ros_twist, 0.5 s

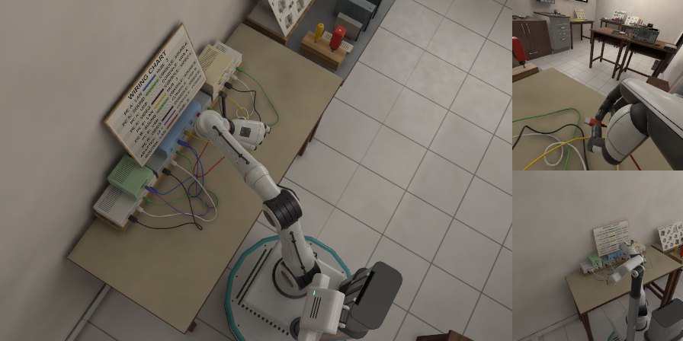R 485 -384 101, 12 -43 -89, -96 -28 0, 1, tips 25 50 154, 26 80 156, 10 64 88, -15 61 79, -31 60 72. Base. Camera 137 379 1973, 12 -31 -94, -86 -52 6

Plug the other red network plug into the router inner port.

twist: {linear: {x: 0.006, y: -0.025, z: 0.003}, angular: {x: 0.00, y: -0.01, z: 0.07}}
gripper: {position: 0.000}
thumb: {thumb_x: 0.000, thumb_y: 0.000, thumb_z: 0.000}
index: {index_x: 0.000, index_y: 0.000, index_z: 0.000}
middle: {middle_x: 0.000, middle_y: 0.000, middle_z: 0.000}
ring: {ring_x: 0.000, ring_y: 0.000, ring_z: 0.000}
little: {little_x: 0.000, little_y: 0.000, little_z: 0.000}
cmd_vel: {linear: {x: 0.000, y: 0.000}, angular: {z: 0.000}}
